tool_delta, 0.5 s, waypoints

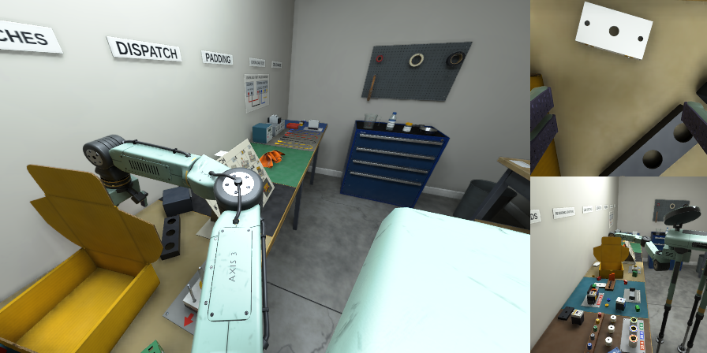R -450 405 446, -25 96 11, 36 -1 93, 110. Base. Camera 524, 0 50 87, 100 0 0

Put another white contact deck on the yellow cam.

R561493584491509529500 B500500500
